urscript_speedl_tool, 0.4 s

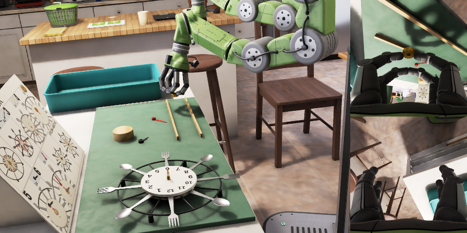R 83 378 1885, 0 100 0, -23 0 -97, 126, tips 18 -74 147, 18 74 147, -18 74 147, -18 -74 147. L -55 470 1400, -30 93 -19, 55 1 -83, 18, tips 19 17 131, 18 -18 131, -18 -6 131, -18 5 131. Base. Camera 1362, -3 37 93, 100 8 0

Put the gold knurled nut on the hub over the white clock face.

speedl(in_tool([0.000, 0.000, 0.000, 0.00, 0.00, 0.00]), a=5) # right
rq_move(0) # right
set_thumb([0.000, 0.000, 0.000]) # right
set_index([0.000, 0.000, 0.000]) # right
set_middle([0.000, 0.000, 0.000]) # right
set_ring([0.000, 0.000, 0.000]) # right
speedl(in_tool([-0.159, 0.199, -0.026, -0.51, 0.00, -1.34]), a=5) # left
rq_move(248) # left
set_thumb([0.000, -0.005, -0.005]) # left
set_index([0.000, 0.012, -0.007]) # left
set_middle([0.000, 0.008, -0.008]) # left
set_ring([0.000, -0.010, -0.010]) # left
set_base([0.000, 0.000, 0.000])
